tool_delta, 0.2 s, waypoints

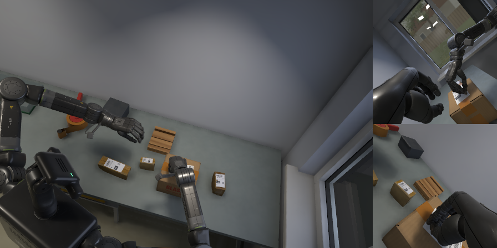R 135 1249 714, -2 99 14, -15 -14 98, 0, tips 12 42 121, 23 49 125, 3 51 126, -13 51 122, -27 53 110. L -38 1123 782, 61 79 -10, -76 61 20, 14, tips 15 -33 124, 21 -61 126, 4 -61 126, -13 -62 121, -27 -63 109. Base. Camera 1387, 13 77 62, 99 -16 0

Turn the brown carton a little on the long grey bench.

R500500499500500500500t500500500i499500500m500498499r500500500l500500500 L500500500t500500501i500500500m500501499r500500500l500501500 B500500500
